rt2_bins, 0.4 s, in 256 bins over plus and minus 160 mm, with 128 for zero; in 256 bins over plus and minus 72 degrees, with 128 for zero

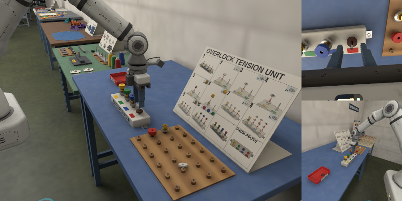R 535 -295 88, -1 0 -100, -19 -98 0, 37. Camera 79 -982 497, 54 72 -44, 80 -60 -1

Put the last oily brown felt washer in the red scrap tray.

0 128 128 107 128 128 128 168
